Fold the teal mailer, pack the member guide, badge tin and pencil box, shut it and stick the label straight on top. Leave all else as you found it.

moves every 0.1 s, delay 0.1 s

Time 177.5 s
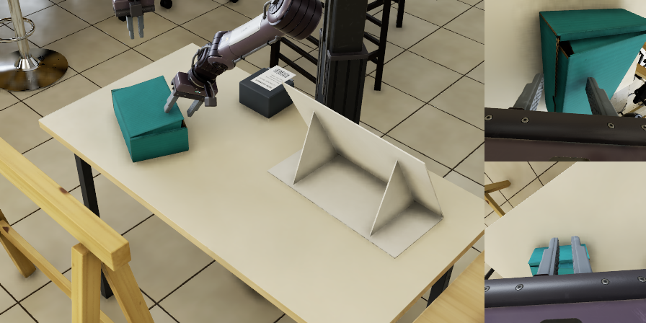C541 R418769704499600500595501532016e446679769 L451790641453587516414459469058e523683582

L502505501
L502506501
L502506501
L502506501
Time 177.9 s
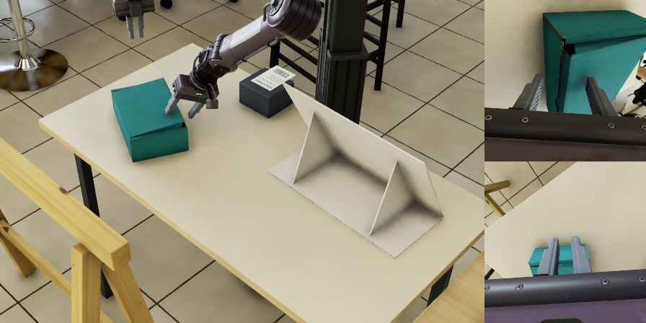C541 R418769704499600500595501532016e446679769 L452792641452586516414459469058e523684583

L501505501
L501505501
L501505501
L501504501
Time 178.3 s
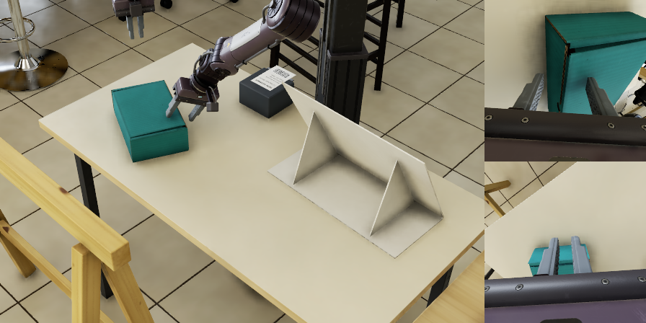C541 R418769704499600500595501532016e446679769 L452795641452586516414458469058e522685583

L501503501
L501502501
hold
hold
R508500506497496504506e501496517 L501491501
